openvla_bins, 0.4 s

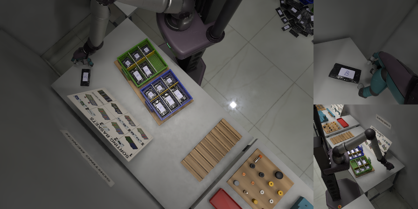R -425 -228 1203, -4 43 90, -98 -19 4, 41, tips 15 8 117, 15 85 118, 6 44 74, -10 40 66, -21 39 60. Base. Camera 1972, 0 -16 -99

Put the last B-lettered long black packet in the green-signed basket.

126 133 128 168 136 126 109 128 128 128 128 128 128 128 128 128 128 128 128 128 128 128 128 128 128
